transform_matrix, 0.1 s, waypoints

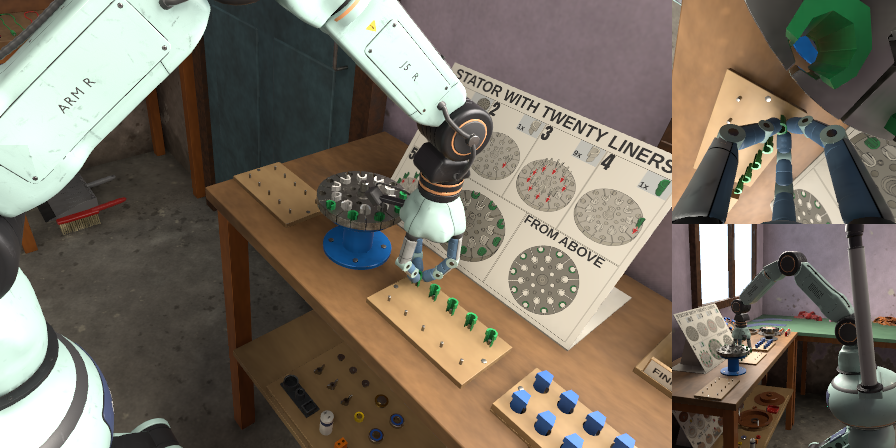R 504 -127 39, 0 0 -100, 100 5 0, 7, tips 0 -12 146, 10 6 146, -9 5 146. Base. Camera 16 -510 568, 50 62 -60, 81 -59 7
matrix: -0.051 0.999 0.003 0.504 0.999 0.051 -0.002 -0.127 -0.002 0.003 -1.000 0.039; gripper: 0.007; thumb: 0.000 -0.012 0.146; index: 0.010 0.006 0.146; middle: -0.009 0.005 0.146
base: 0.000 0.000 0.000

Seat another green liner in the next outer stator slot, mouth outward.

matrix: -0.051 0.999 0.003 0.504 0.999 0.051 -0.002 -0.127 -0.002 0.003 -1.000 0.041; gripper: 0.000; thumb: 0.000 -0.008 0.144; index: 0.006 0.004 0.144; middle: -0.006 0.003 0.144
